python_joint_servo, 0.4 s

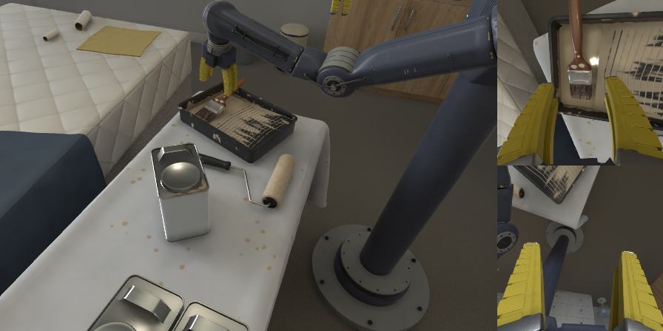R joints 100 36 -87 128 -114 112 -132, 429 -124 385, 0 0 -100, 13 -99 0, 110. L joints 51 -18 4 56 136 122 38, 746 -9 137, 10 -25 -96, -93 32 -18, 78. Camera 462 907 675, 13 -72 -68, -97 -23 7
right.servo_j([1.753, 0.620, -1.525, 2.229, -1.994, 1.949, -2.296])
right.gripper.move(0.110)
left.servo_j([0.891, -0.322, 0.078, 0.970, 2.367, 2.138, 0.663])
left.gripper.move(0.078)

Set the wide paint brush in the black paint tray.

left.servo_j([0.885, -0.256, -0.075, 1.178, 2.279, 2.508, 0.528])
left.gripper.move(0.110)
